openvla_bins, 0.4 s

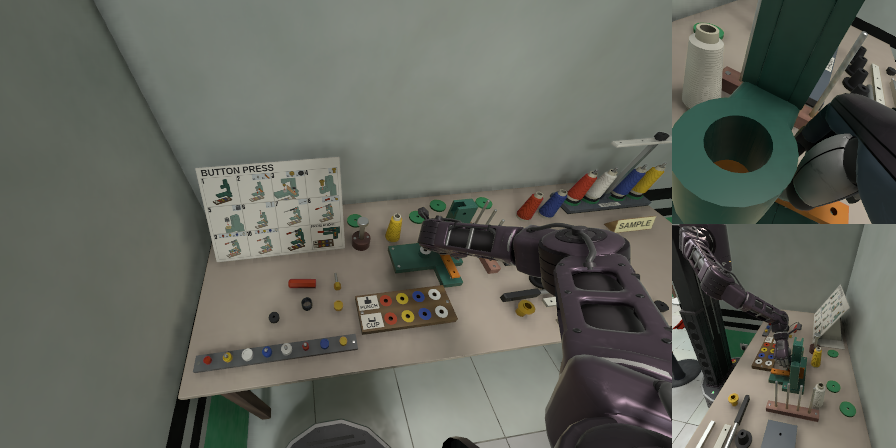R 313 69 772, -1 38 93, 99 -11 5, 0, tips 13 32 104, 14 46 105, 6 37 56, -8 35 50, -18 34 45. Base. Camera 701, 0 -67 -75

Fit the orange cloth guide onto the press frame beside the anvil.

128 133 134 128 128 128 2 128 128 128 128 128 128 128 128 128 128 128 128 128 128 128 128 128 128
